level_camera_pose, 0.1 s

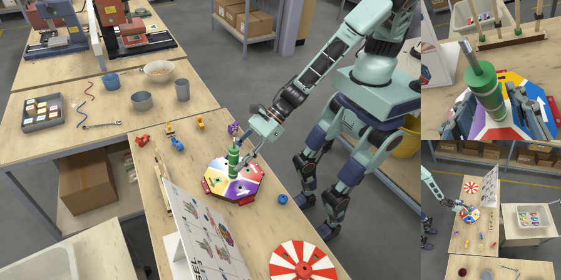R 59 645 590, -67 64 -37, -49 0 87, 50. Base. Camera 743, -2 68 73, 100 3 0
R515661398433564463451500587050 B500500500

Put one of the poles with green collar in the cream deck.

R517658399
